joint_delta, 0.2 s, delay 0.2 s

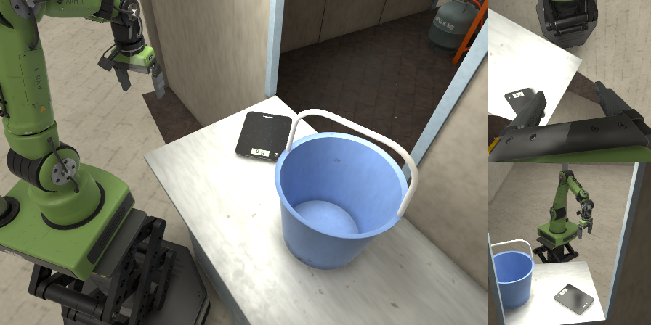R joints 10 11 3 115 1 54 -8, 343 -45 1011, 0 0 -100, 0 100 0, 94. Torso joints 174. Camera -286 -545 1608, 60 20 -77, 31 -95 0

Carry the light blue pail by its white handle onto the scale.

R502492486500523506450500
